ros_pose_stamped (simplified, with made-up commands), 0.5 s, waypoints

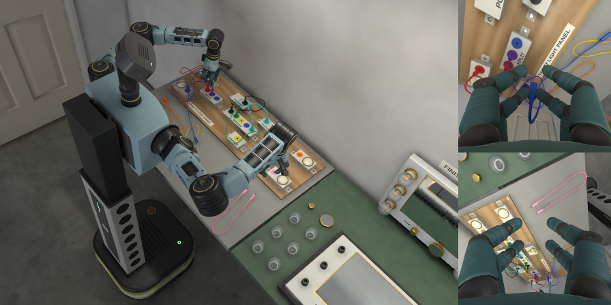R 310 -440 303, 5 12 -99, -92 40 0, 31, tips 19 -24 131, 19 24 131, -19 24 131, -19 -24 131. L 520 126 187, -4 4 -100, -90 -43 2, 18, tips 19 18 131, 19 -17 131, -19 -14 131, -19 8 128. Base. Camera -440 -940 1500, 45 42 -79, 74 -66 7
right_pose: {position: {x: 0.3098, y: -0.4397, z: 0.3032}, orientation: {x: -0.546, y: 0.835, z: 0.038, w: 0.055}}
right_gripper: {position: 0.0313}
right_thumb: {thumb_x: 0.0185, thumb_y: -0.0236, thumb_z: 0.1307}
right_index: {index_x: 0.0186, index_y: 0.0239, index_z: 0.1310}
right_middle: {middle_x: -0.0186, middle_y: 0.0237, middle_z: 0.1309}
right_ring: {ring_x: -0.0186, ring_y: -0.0240, ring_z: 0.1306}
left_pose: {position: {x: 0.5202, y: 0.1263, z: 0.1874}, orientation: {x: -0.845, y: 0.534, z: 0.029, w: 0.008}}
left_gripper: {position: 0.0185}
left_thumb: {thumb_x: 0.0185, thumb_y: 0.0176, thumb_z: 0.1310}
left_index: {index_x: 0.0186, index_y: -0.0171, index_z: 0.1312}
left_middle: {middle_x: -0.0186, middle_y: -0.0145, middle_z: 0.1308}
left_ring: {ring_x: -0.0186, ring_y: 0.0079, ring_z: 0.1284}
base: {forward: 0.0000, left: 0.0000, turn_left: 0.000}

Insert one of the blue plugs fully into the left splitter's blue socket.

right_pose: {position: {x: 0.3099, y: -0.4405, z: 0.3028}, orientation: {x: -0.546, y: 0.835, z: 0.039, w: 0.056}}
right_gripper: {position: 0.0314}
right_thumb: {thumb_x: 0.0185, thumb_y: -0.0236, thumb_z: 0.1306}
right_index: {index_x: 0.0186, index_y: 0.0244, index_z: 0.1309}
right_middle: {middle_x: -0.0186, middle_y: 0.0240, middle_z: 0.1304}
right_ring: {ring_x: -0.0186, ring_y: -0.0241, ring_z: 0.1306}
left_pose: {position: {x: 0.5794, y: 0.1069, z: 0.1056}, orientation: {x: -0.837, y: 0.532, z: 0.108, w: 0.069}}
left_gripper: {position: 0.0194}
left_thumb: {thumb_x: 0.0185, thumb_y: 0.0179, thumb_z: 0.1310}
left_index: {index_x: 0.0186, index_y: -0.0180, index_z: 0.1312}
left_middle: {middle_x: -0.0186, middle_y: 0.0024, middle_z: 0.1229}
left_ring: {ring_x: -0.0186, ring_y: -0.0077, ring_z: 0.1198}
